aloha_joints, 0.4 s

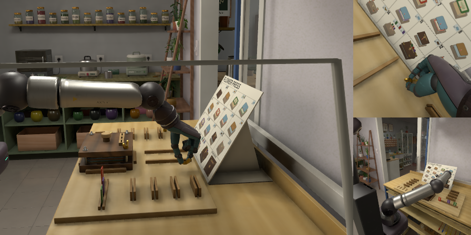R joints 42 68 66 53 -45 51 -23, 750 -125 52, 0 0 -100, 92 39 0, 2, tips 15 35 124, 16 60 125, 7 44 64, -10 41 57, -21 40 52. Torso joints 635. Base. Camera 615 -1172 427, 10 97 -23, 99 -11 -1
[0.733, 1.179, 1.157, 0.931, -0.777, 0.887, -0.393, 0.02, 0.015, 0.035, 0.124, 0.016, 0.060, 0.125, 0.007, 0.044, 0.064, -0.010, 0.041, 0.057, -0.021, 0.040, 0.052, 0.635, 0.000, 0.000, 0.000]

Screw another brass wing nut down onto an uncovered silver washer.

[0.798, 0.869, 1.098, 1.392, -0.820, 0.690, 0.076, 0.00, 0.016, 0.049, 0.119, 0.018, 0.047, 0.121, 0.007, 0.045, 0.063, -0.010, 0.042, 0.056, -0.021, 0.041, 0.051, 0.636, 0.000, 0.000, 0.000]
